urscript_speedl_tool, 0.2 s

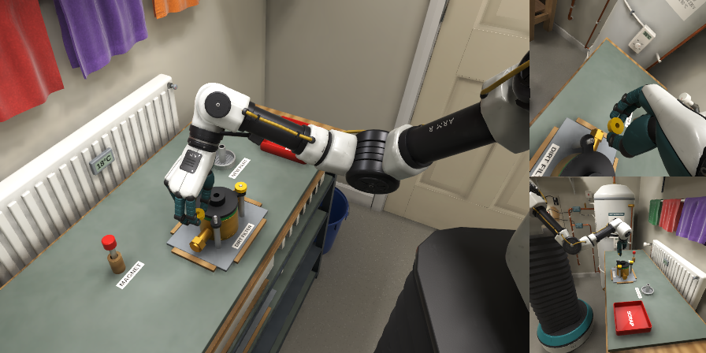R -123 601 546, 0 100 0, -47 0 -88, 20, tips 14 30 124, 23 64 125, 6 65 125, -10 43 56, -22 42 51. Base. Camera 756, 1 67 74, 100 -2 0

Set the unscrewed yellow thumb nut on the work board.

speedl(in_tool([-0.123, 0.221, 0.110, -0.01, 0.01, 0.60]), a=5)
rq_move(242)
set_thumb([0.000, 0.000, 0.000])
set_index([0.000, 0.000, 0.000])
set_middle([0.000, 0.000, 0.000])
set_ring([0.000, 0.000, 0.000])
set_little([0.000, 0.000, 0.000])
set_base([0.000, 0.000, 0.00])
